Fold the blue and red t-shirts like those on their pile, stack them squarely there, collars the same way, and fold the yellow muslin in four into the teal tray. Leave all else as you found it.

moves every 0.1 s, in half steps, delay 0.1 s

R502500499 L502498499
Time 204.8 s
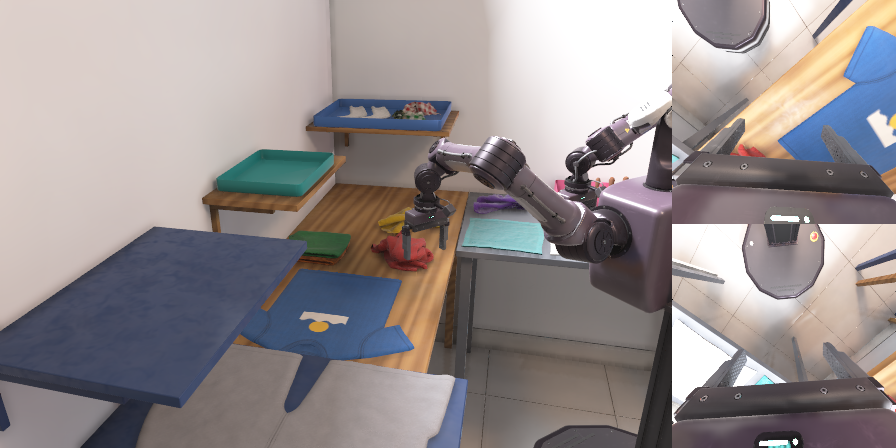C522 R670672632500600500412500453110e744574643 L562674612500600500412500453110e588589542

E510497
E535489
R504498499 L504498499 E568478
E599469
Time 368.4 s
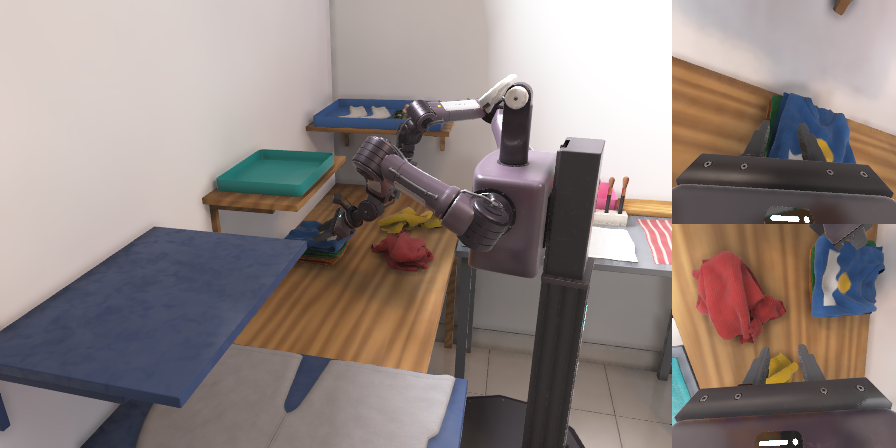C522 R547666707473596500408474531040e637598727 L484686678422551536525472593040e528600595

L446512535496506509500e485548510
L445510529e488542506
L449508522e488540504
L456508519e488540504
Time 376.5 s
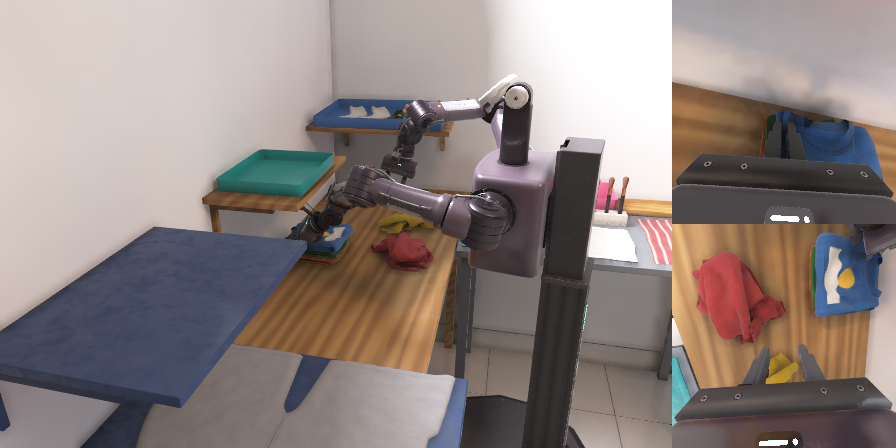C522 R547666707473596500408474531040e637598727 L462696686432562538529476593007e521617593

hold
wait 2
L501498497
hold
hold
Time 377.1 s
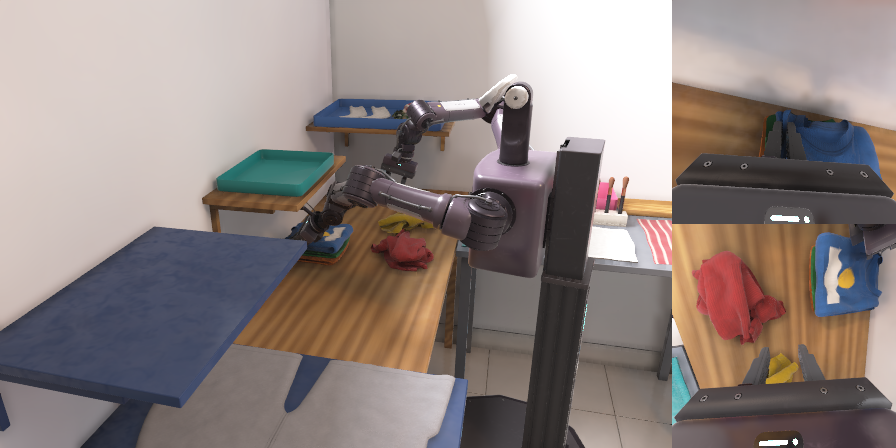C522 R547666707473596500408474531040e637598727 L462696686432562538529476593007e521617593

hold
hold
L501500497500500500521
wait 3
L501498497
hold
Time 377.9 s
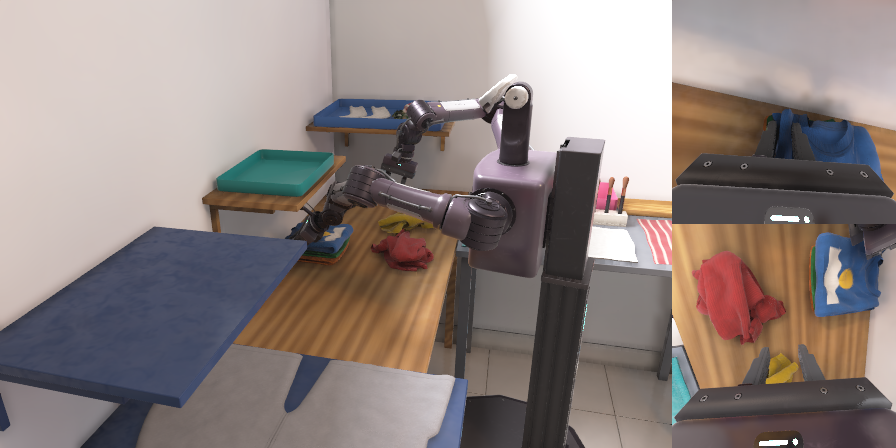C522 R547666707473596500408474531040e637598727 L462696686432563537529476593027e521617593

hold
hold
L499494489503498505500
L498488479503498510500
L498478470506496515500
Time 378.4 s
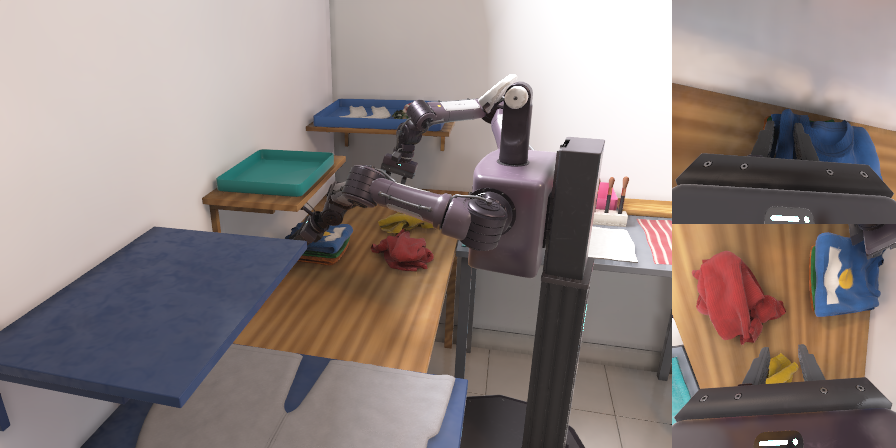C522 R547666707473596500408474531040e637598727 L462696685430561538529476593028e520617592

L501470463508494520512e491492473
L509470461506494520500e491494473
L519476463505496513500e492492477
L533482464503496505500e495490478
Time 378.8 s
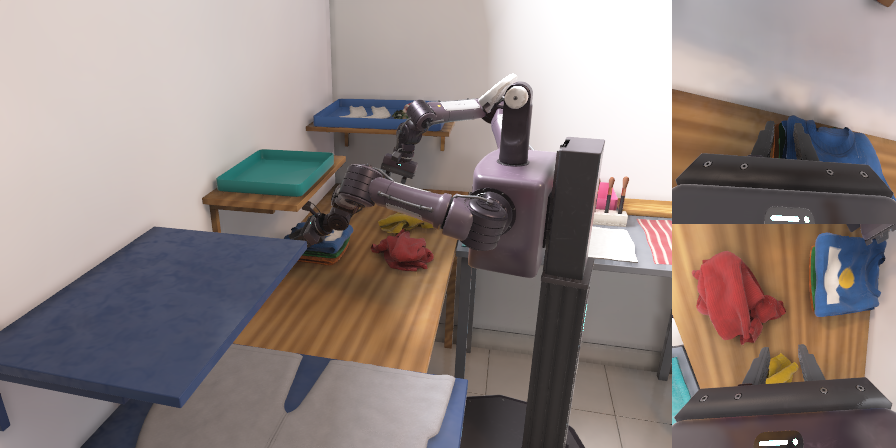C522 R547666707473596500408474531040e637598727 L462691678422550537529476593028e518614587

L542488464503496501500e496490479
L553492468502498499500e496494484
L559494467501498497500e497496486
L561492466503496496500e498498488
